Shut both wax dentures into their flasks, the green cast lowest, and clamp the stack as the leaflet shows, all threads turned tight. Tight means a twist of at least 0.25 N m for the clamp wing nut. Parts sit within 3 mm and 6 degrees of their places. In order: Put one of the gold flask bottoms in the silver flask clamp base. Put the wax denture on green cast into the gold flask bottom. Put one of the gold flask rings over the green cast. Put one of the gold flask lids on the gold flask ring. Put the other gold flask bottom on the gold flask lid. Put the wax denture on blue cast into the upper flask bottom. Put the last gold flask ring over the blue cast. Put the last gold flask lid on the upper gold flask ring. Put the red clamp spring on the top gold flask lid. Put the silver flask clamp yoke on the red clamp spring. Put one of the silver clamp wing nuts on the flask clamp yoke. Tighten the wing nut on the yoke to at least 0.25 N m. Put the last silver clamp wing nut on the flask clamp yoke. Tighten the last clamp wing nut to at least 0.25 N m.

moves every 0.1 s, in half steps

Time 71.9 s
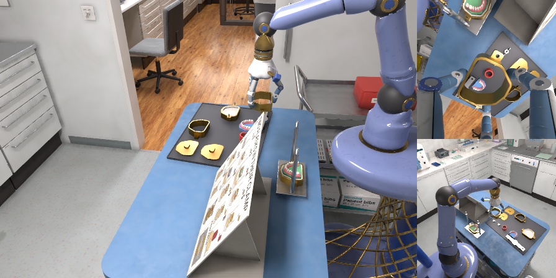C535 R540638502499600501401499514077t500454646i541524646m460523646e619555486

R563468405498506499500
R561478401498506499500
R558486399499506497500
R554494397499504497500
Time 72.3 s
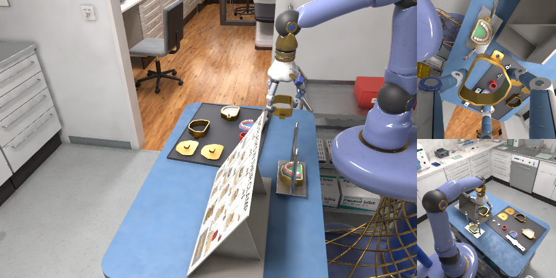C535 R553633482499600501402499519077t500454646i541524646m460523646e633551487

R552514401498504499500
R545538415
R529572445
R512600472
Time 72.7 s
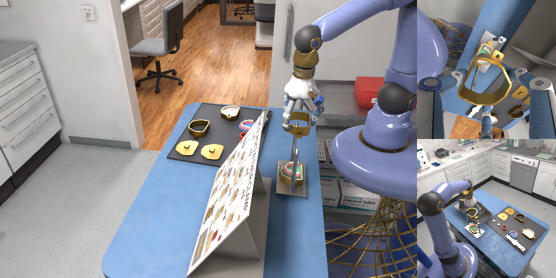C535 R562641465499600501402499520077t500454646i541524646m460523646e637550486

R503614492
R500614500e450512460
R500604500
R500588500
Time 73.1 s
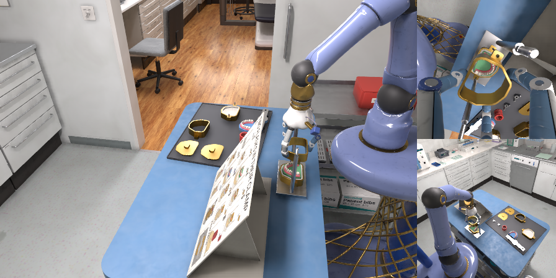C535 R562664464500600500402500521077t500454646i541524646m460523646e627553479

R501562503
R501538503
R502518501
R500508500
